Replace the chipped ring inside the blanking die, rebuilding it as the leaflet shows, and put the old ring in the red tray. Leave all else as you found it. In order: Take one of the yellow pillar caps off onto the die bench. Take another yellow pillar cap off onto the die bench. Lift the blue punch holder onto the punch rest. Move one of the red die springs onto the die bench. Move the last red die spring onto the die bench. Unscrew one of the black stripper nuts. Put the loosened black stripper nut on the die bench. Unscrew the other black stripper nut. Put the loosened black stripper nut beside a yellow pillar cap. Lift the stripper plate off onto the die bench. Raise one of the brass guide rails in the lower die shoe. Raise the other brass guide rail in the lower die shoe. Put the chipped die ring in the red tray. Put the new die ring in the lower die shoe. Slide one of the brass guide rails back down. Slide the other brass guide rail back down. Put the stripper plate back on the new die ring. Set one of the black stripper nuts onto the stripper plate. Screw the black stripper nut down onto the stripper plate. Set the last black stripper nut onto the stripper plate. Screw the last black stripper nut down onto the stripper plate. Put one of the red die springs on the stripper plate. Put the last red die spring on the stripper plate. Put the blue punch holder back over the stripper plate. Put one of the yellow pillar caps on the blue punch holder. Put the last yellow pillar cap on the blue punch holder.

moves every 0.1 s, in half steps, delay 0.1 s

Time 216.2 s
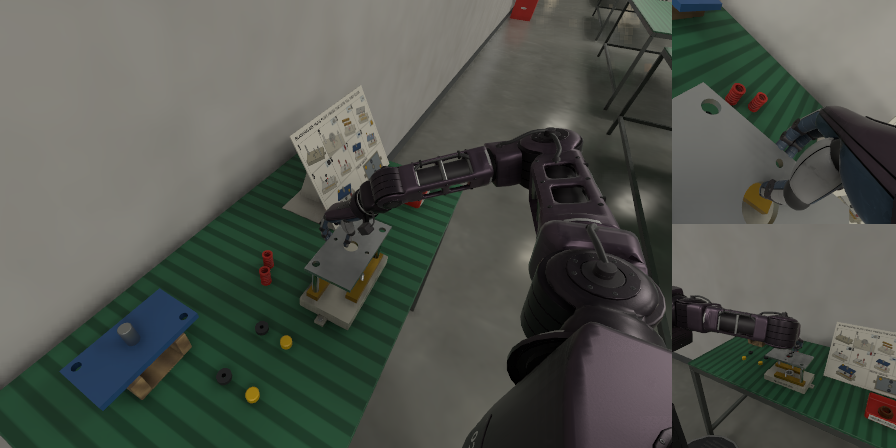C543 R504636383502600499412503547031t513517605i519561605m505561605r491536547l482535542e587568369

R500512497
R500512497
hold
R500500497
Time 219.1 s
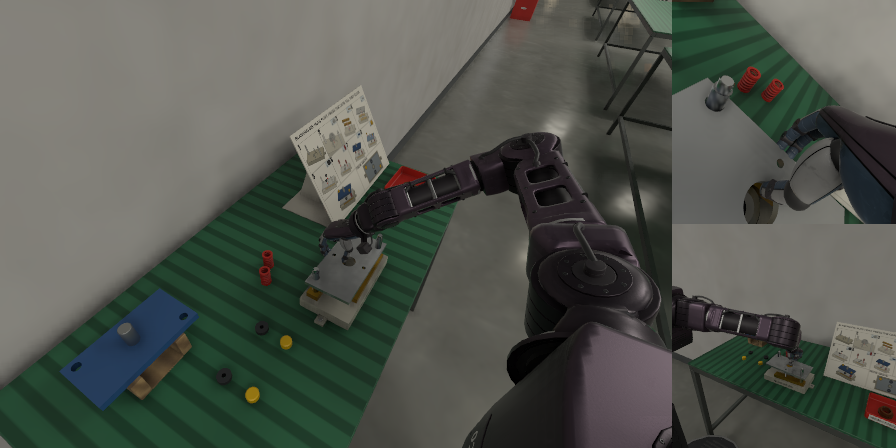C543 R504650383501600498411502545031t513517605i519562605m504561605r491536547l482535542e582572370

R501504496
hold
hold
hold
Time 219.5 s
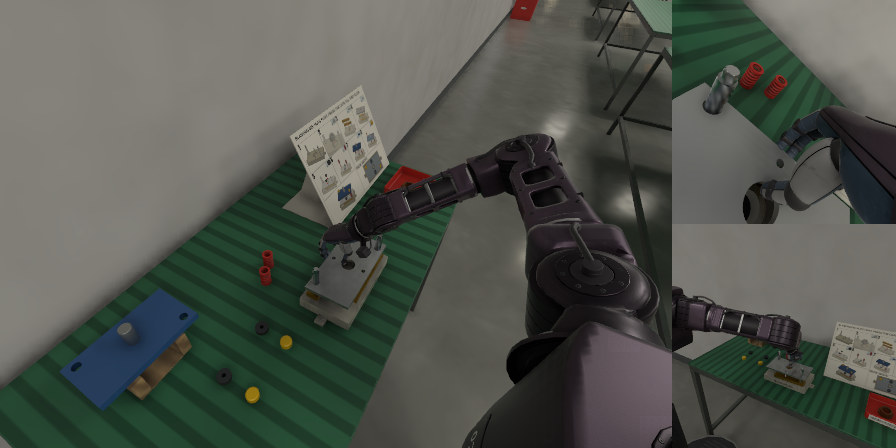C543 R504653383501600498411502545031t512517605i519562605m504561605r491536547l482535542e581572370

hold
R501496498
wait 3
R501508498
R501520498
R501526496
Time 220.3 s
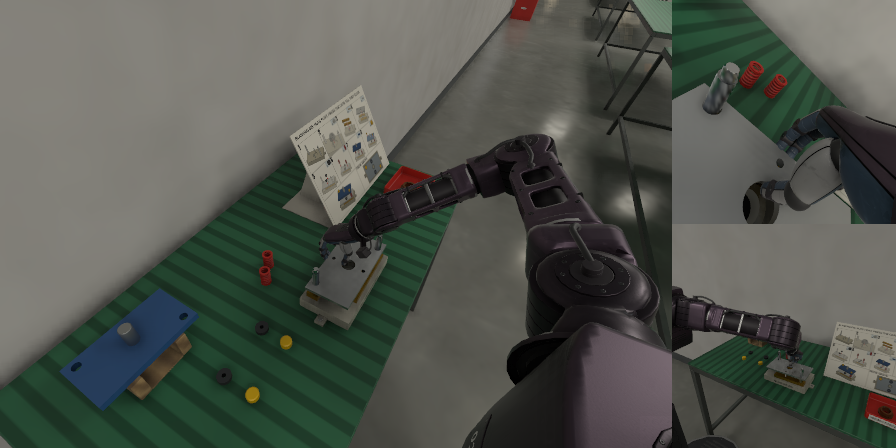C543 R504654383501600498411502545031t512517605i519562605m504561605r491536547l482535542e581573370

R501524496
R500516497
hold
hold
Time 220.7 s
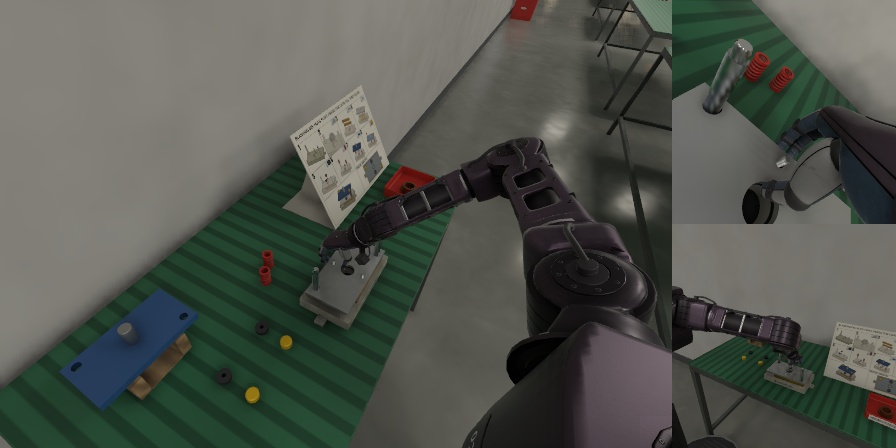C543 R504658383501600498411502545032t512517605i519561605m504561605r491536547l482535542e579574371

R503502497t502531489i499484496m500486496
Rt500511498i500495499m500495499
Rt500499500i500501500m500501500
Rt500497500i500503500m500503500
R500500497t500495499i500504500m500504500
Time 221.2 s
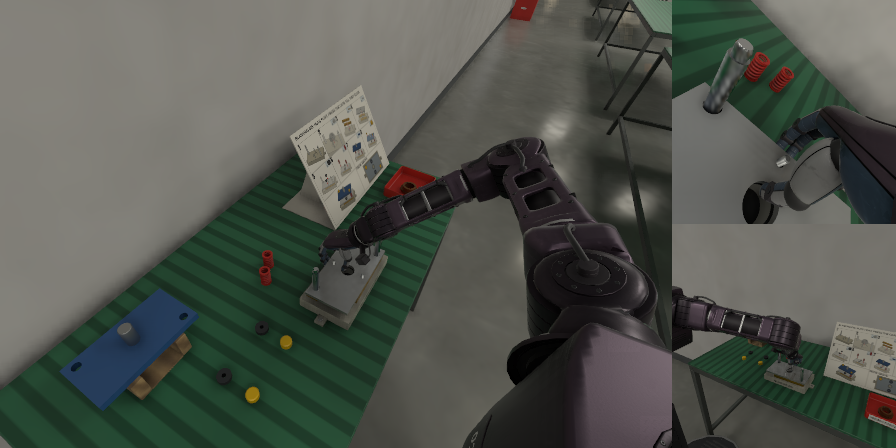C543 R504658383501600498411502545035t512515605i519564605m504563605r491536547l482535542e579574371

Rt500487499i500512500m500512500r500500503l501498502
Rt500491500m501511500r500499503l501498505
Rt500496500i500503500m501504500r500498506l500499503
Rr500499503l500500505
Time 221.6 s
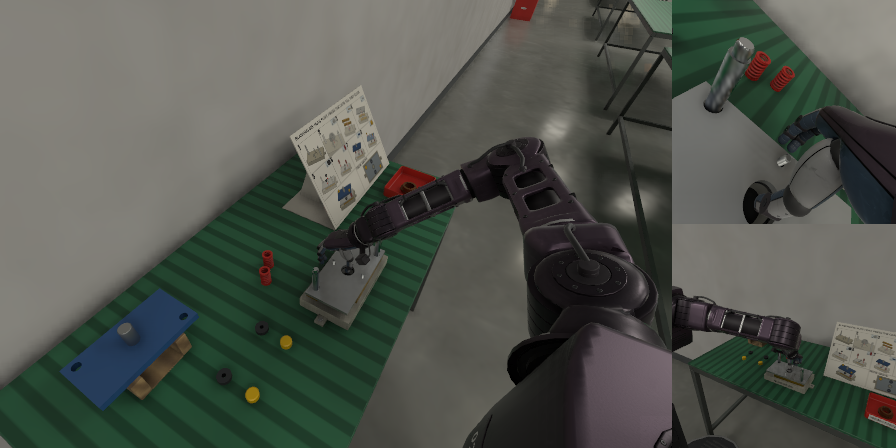C543 R504658383501600498411502545057t512505604i519575606m505574606r491535550l482533546e579574371

Rm500497500r500500503
Rt500501500r500500502
hold
Rr500500502
hold
Rr500500501
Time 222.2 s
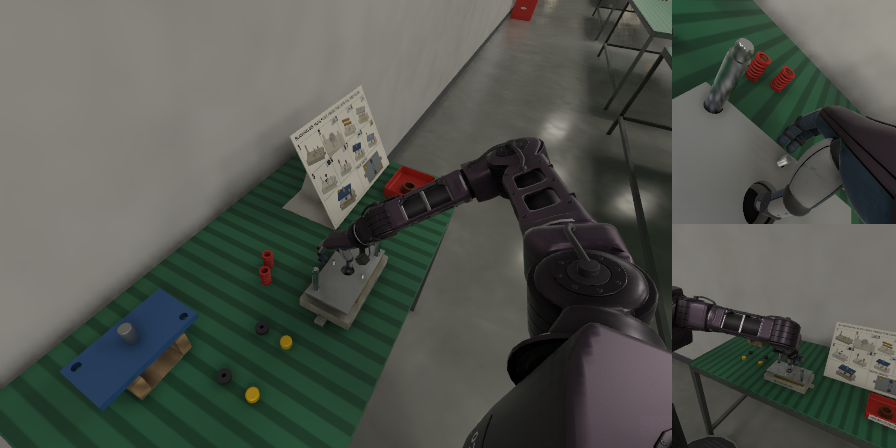C543 R504658383501600498411502545052t512506604i519572606m505572606r492534555l482533550e579574371

R500496497t500506501i500496500m500495500
R500476497
R497450495t500504500i500496500
R485430480500494500500t500504499m500497499
R471420463500490500500t501514497i500493499m500493498r500500498l500500499
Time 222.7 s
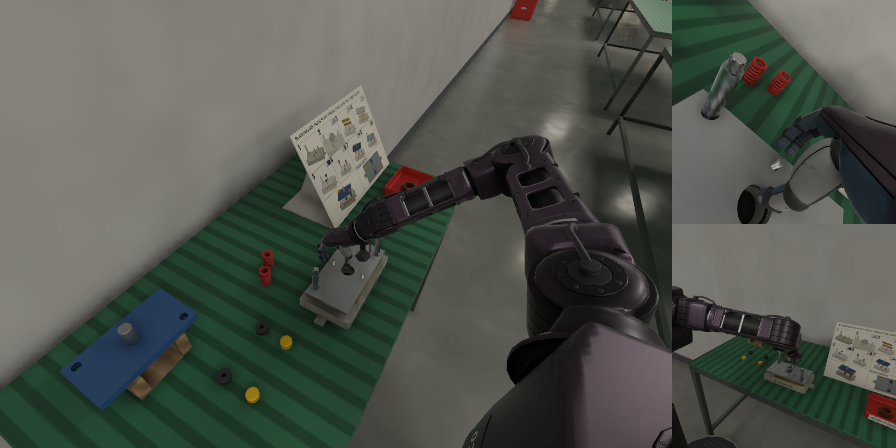C543 R504654383501600498411502545043t512512605i519568606m505567606r492534555l482533550e581573370

R458416447500486500500t500499500i501499500m501500500r500499500l500500501
R453418441500484500500m500502501r500500501
R453428441500482500500i500503500r500500501
R453440444500482500500t500497500e470490509
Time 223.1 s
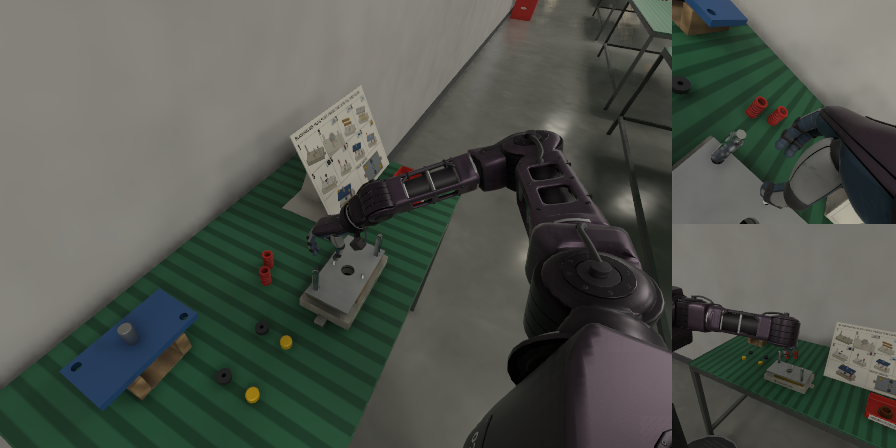C543 R497638374501600498407502537038t513515604i520565605m505565605r492534555l482533550e581570370

R448464437500482500500e454492512
R442488429500480500500
R437514425500478500500
R437532425502478501500
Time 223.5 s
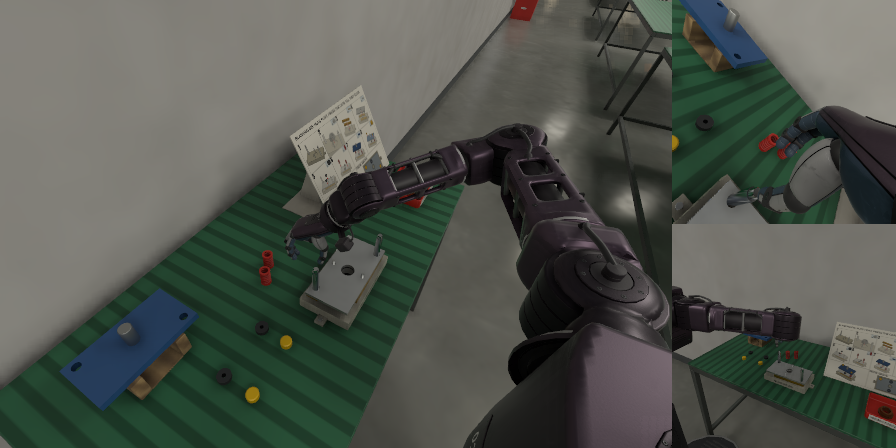C543 R487630362501600499403502525042t512512604i520567605m505566606r492534555l482533550e572569372

R438544424502478501500
R436548420502478501500
R435548419500478500500e408528490
R433548420499478502500e406526483
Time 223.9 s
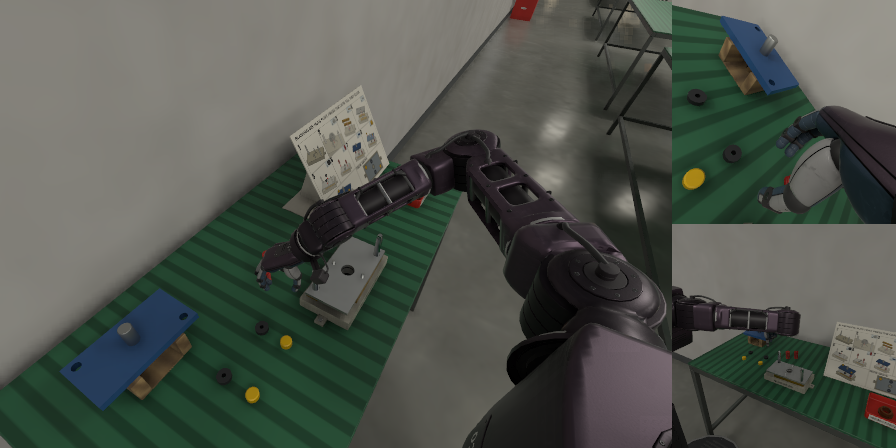C543 R474638347501600500401501510042t512512604i520567605m505566606r492534555l482533550e556574373

R435548421499476502500
R436548420502476501500
R436548420502478501500
R437548423500478503500
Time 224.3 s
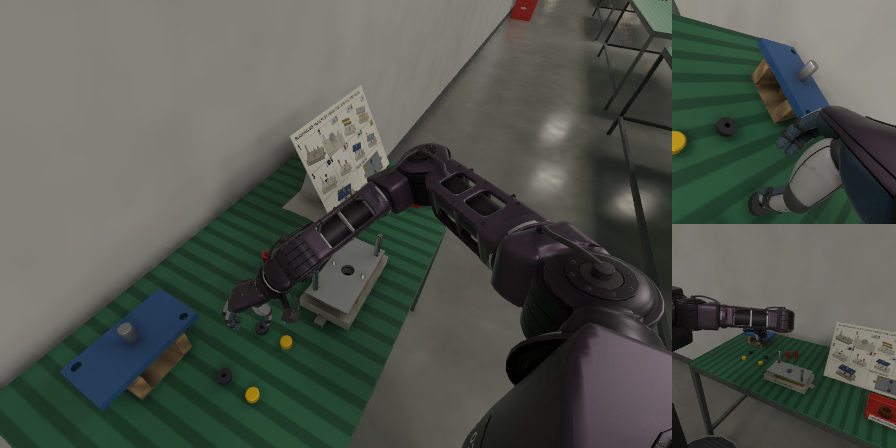C543 R461648332501600500400501494042t512512604i520567605m505566606r492534555l482533550e537580368

R446542433500480503500
R459532446502484501500
R477518468
hold
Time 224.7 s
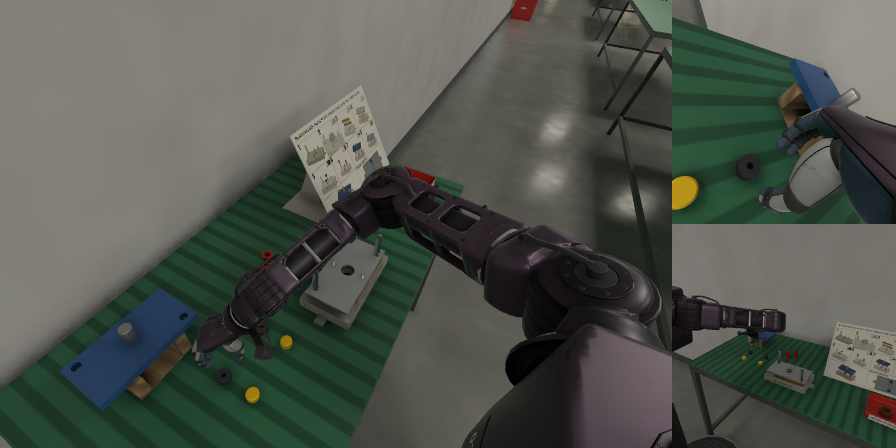C543 R451656319501600500402501481042t512512604i520567605m505566606r492534555l482533550e523586360

R500498497499500502500
R501498498
hold
hold
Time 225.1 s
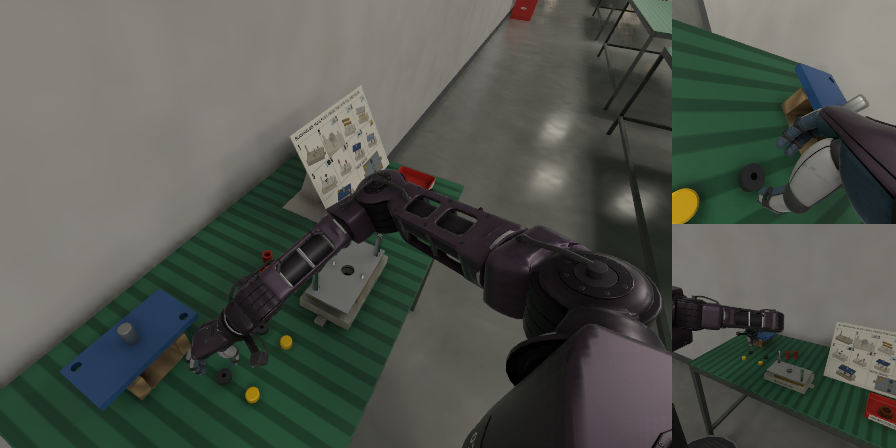C543 R449657318500600500402500480042t512512604i520567605m505566606r492534555l482533550e522587359

hold
R505524494
R509548492
R508560494e499532486
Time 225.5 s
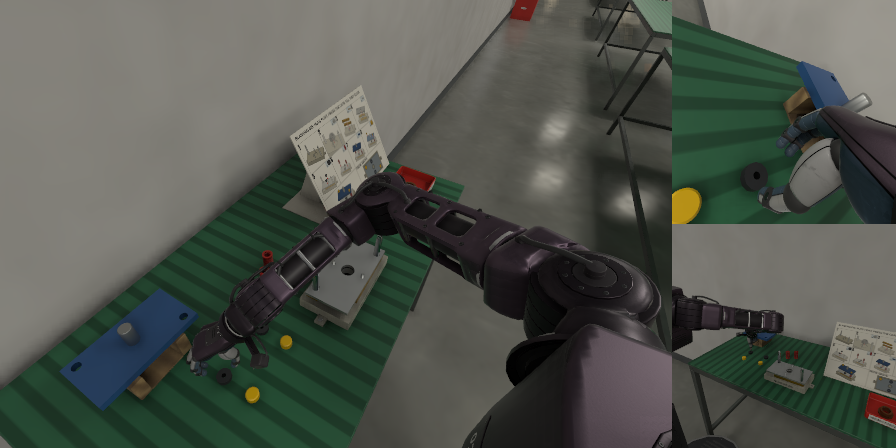C543 R450660317500600500402500480042t512512604i520567605m505566606r492534555l482533550e522588359

R504552498
R503532497
hold
hold
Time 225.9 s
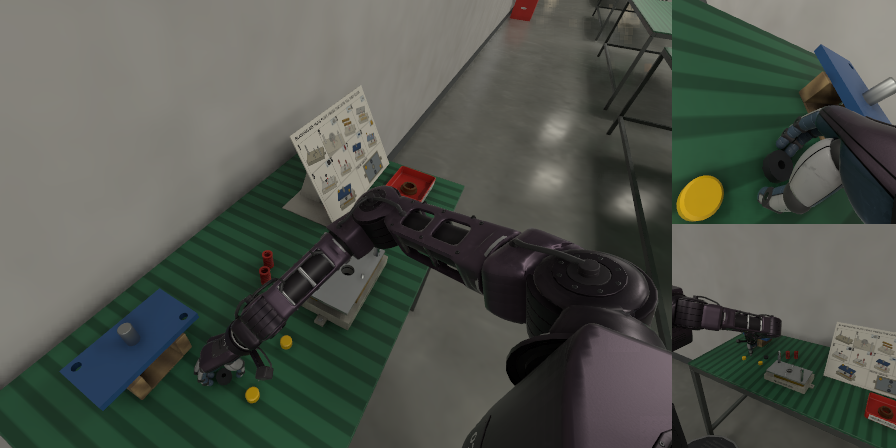C543 R450668317500600500402500480042t512512604i520567605m505566606r492534555l482533550e522593357

Rt500506500i500494500m500494500
Rt500513500i500488500m500487500
Ri500488500m500487500
Rt500509500i500495500m500494499
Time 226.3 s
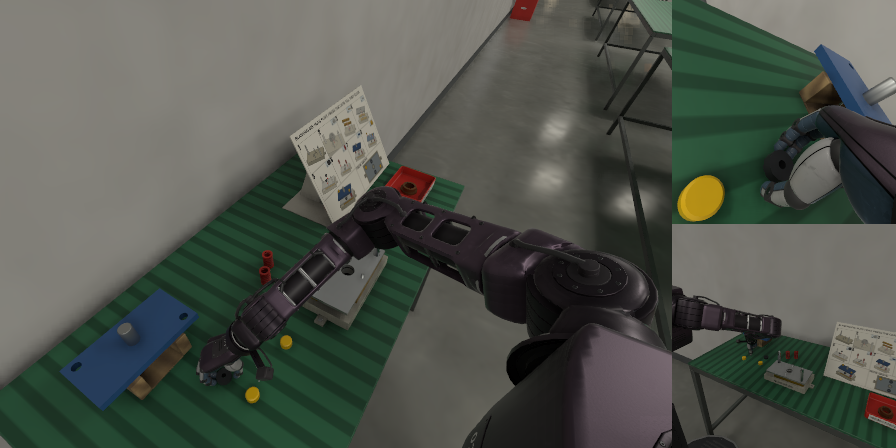C543 R451668317500600500402500480025t512520604i520559605m505558606r492534555l482533550e522594356

Rt500501500
Rt501507498i500497499m500496498r500500499l501500499
Rt501513496i499494498m500493497r500500497l501500498
Rt502515495i499493498m500492497
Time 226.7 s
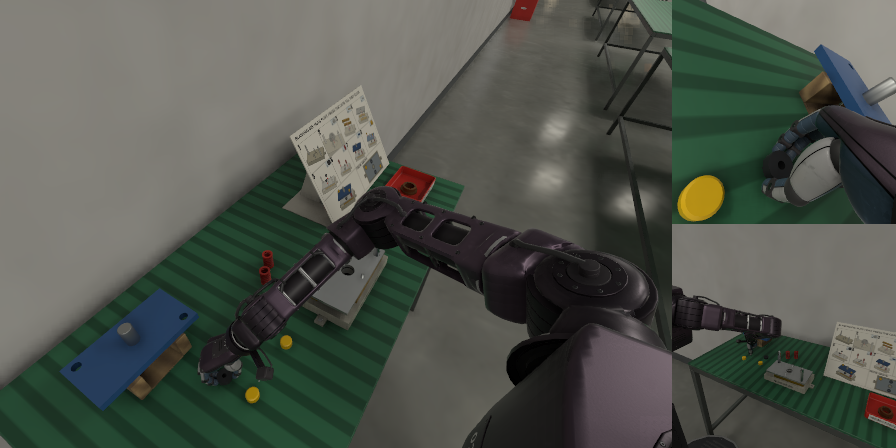C543 R451668317500600500402500480023t512521605i520557605m505556606r492534555l482533550e522594356

Rt501516496i499492498m500491497l500500498
Rt501515496r500500498l500500498
Rr500500498
Rr500500498l501500498
hold
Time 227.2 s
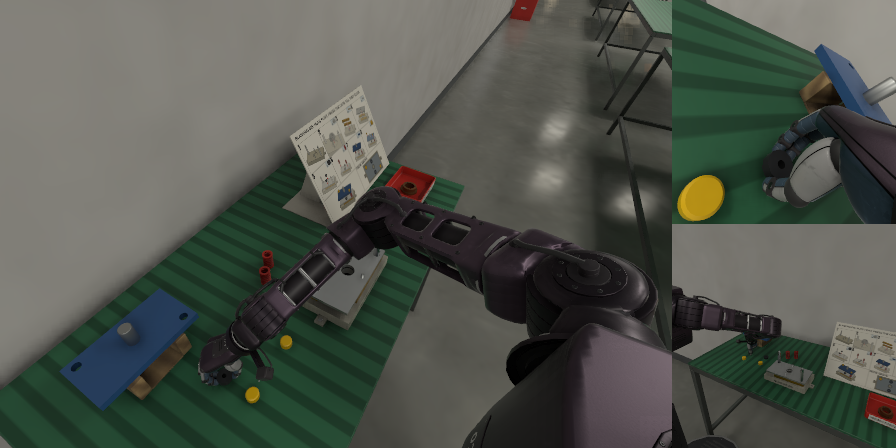C543 R451668317500600500402500480021t513521604i520556605m505555605r492534551l482533547e522594356

Rr500500498l500500498
R505486504500496500500
R513462516500492500500
R528442536500484500500r500501498l500501498
R547432556500474500500
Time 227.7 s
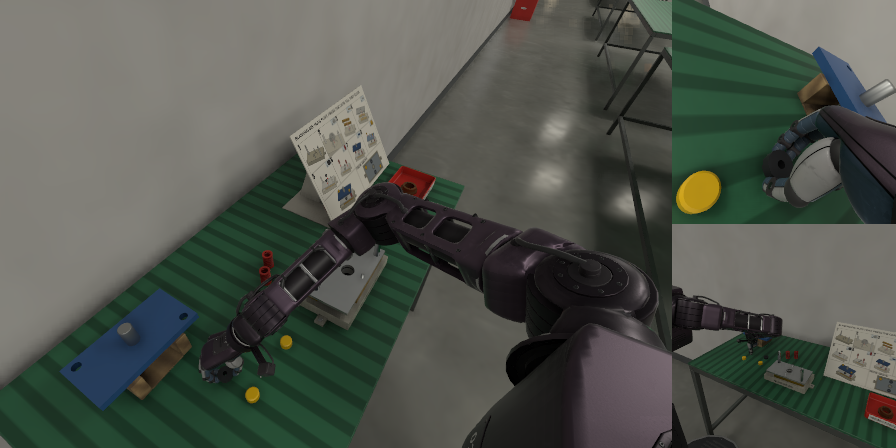C543 R451666318500600500403500478021t513521604i520556605m505555605r492534549l482533545e523591358

R561432570501466498500
R566434577501464498500
R564432580500464500500r500501499l500501500
R561432578500466500500e580452529
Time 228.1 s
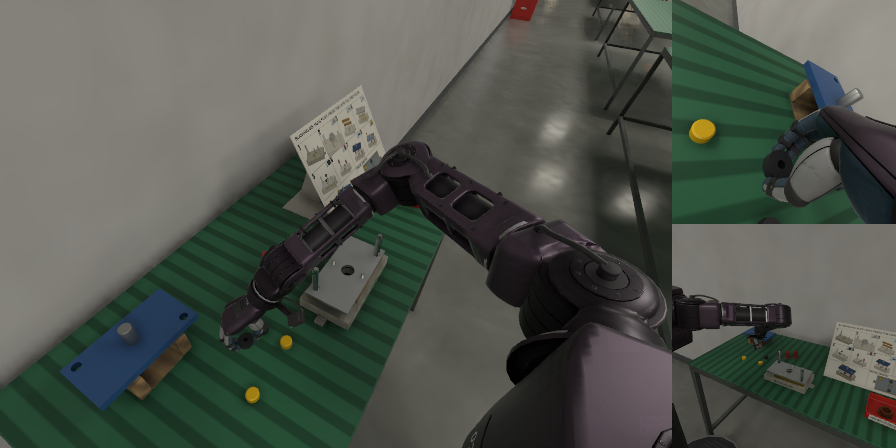C543 R462653331501600501409501458021t513521604i520556605m505555605r492534548l482534543e533575367

R560434575500464500500
R566434574498462499500
R566432577498462499500
R566434577498462499500
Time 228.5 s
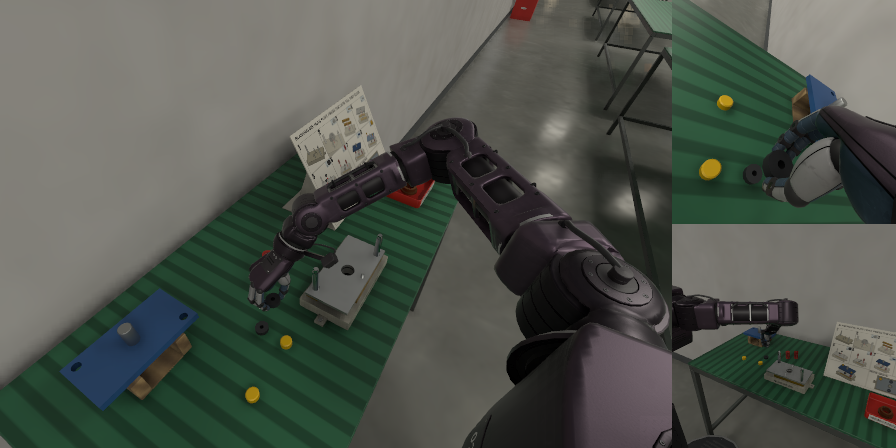C543 R474640347500600501421500438021t513521604i520556605m505555605r492535547l482535543e550569372

R568444581500460500500
R571466586500458500500
R575488592501456498500e523500500
R575508592500458497500e504496501
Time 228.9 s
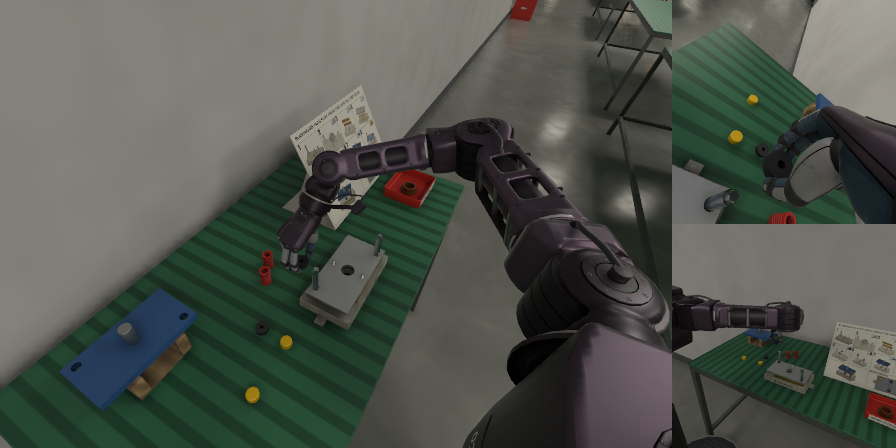C543 R487630363499600500440500420021t513521604i520556605m505555605r492535547l482535543e562568373

R567532583500462497500
R554564567501468498500
R539588547501476498500
R524588527501486498500
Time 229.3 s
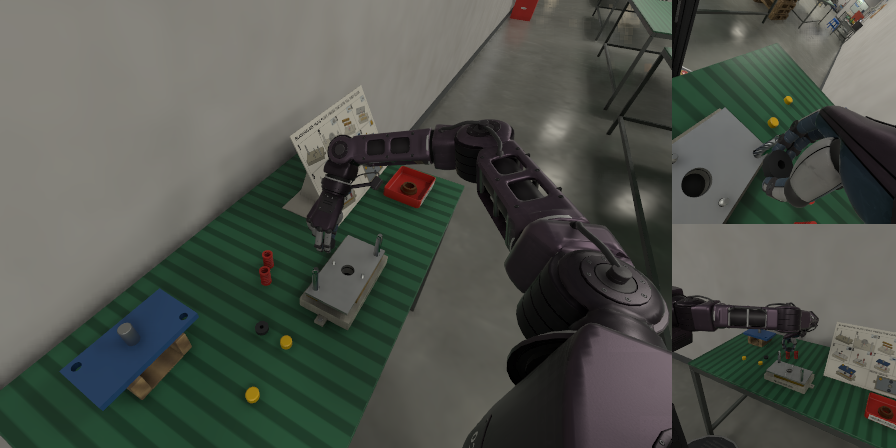C543 R500636379499600500462500407021t513521604i520556605m505555605r492535547l482535543e561569373

R511566512501494498500
R506534502
R501510498
hold
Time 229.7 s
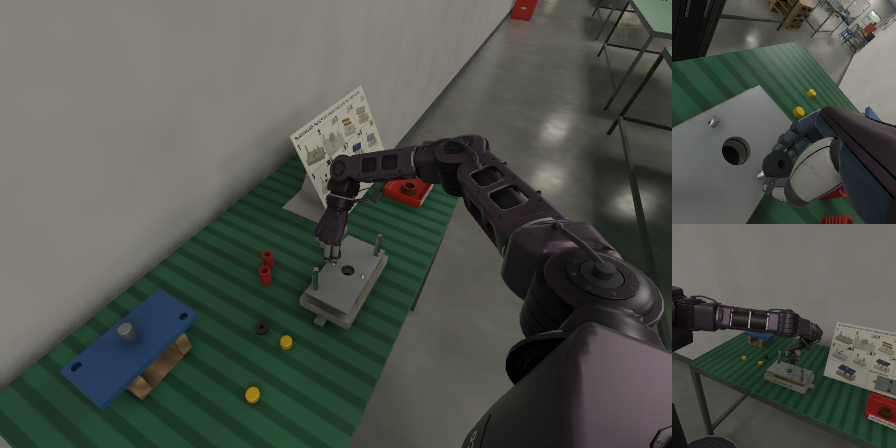C543 R503649383500600500468500405021t513521604i520556605m505555605r492535547l482535543e556576372

hold
R500504497t502518495i499491498r499501500
R498510496t502523493i498488497m499489496
R498514496t502524492
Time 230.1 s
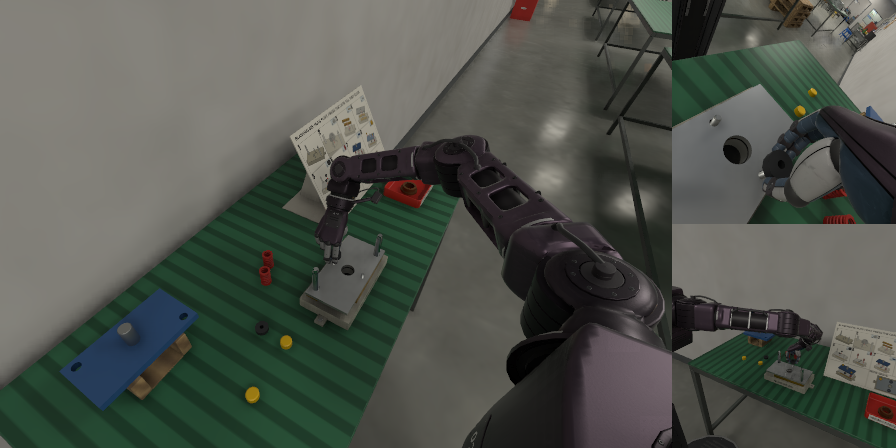C543 R503650383500600500468500405021t513521604i520556605m505555605r492536547l482535543e555576372

R497514497i498487496m500487496
R498508499m500488495
hold
R503500497
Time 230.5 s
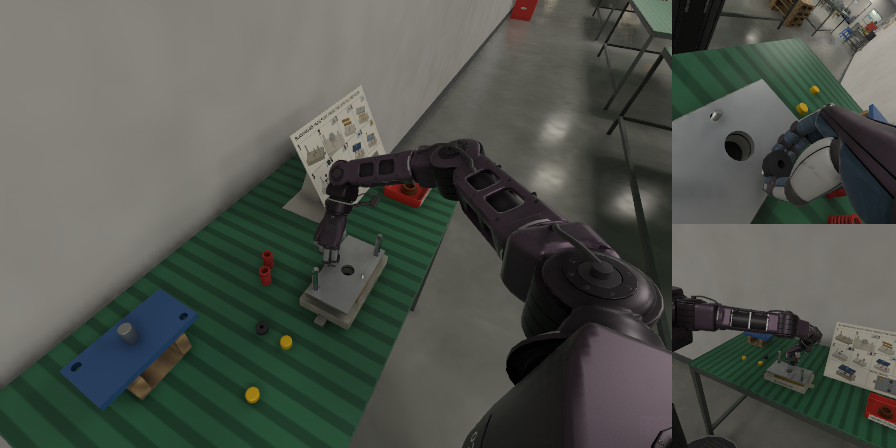C543 R503653383500600500468500405020t513522604i520556605m505555606r491536547l482535543e554578372

hold
hold
R500506497
R500512497
